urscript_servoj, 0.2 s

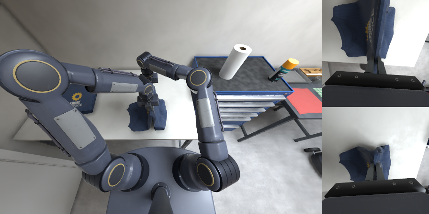R joints -16 71 40 52 -56 88 -131, 560 67 1017, -1 -8 -100, 4 -100 8, 6. L joints -17 28 11 114 -29 46 50, 393 61 1017, 5 -8 -100, 4 -100 8, 9. Torso joints 587. Base. Head 0 57. Camera 43 0 1587, 54 0 -84, 0 -100 0
servoj([-0.2759, 1.2310, 0.6905, 0.9048, -0.9724, 1.5333, -2.2796]) # right
rq_move(242) # right
servoj([-0.2902, 0.4941, 0.1871, 1.9844, -0.5033, 0.8092, 0.8677]) # left
rq_move(235) # left
set_torso([0.587])
set_base([0.000, 0.000, 0.0000])
set_head([0.0001, 0.9992])

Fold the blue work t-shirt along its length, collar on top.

servoj([-0.2609, 1.2215, 0.6935, 0.9190, -0.9688, 1.5246, -2.2845]) # right
rq_move(245) # right
servoj([-0.3092, 0.5031, 0.1836, 1.9767, -0.5120, 0.8126, 0.8887]) # left
rq_move(237) # left
set_base([0.000, 0.000, -0.0002])
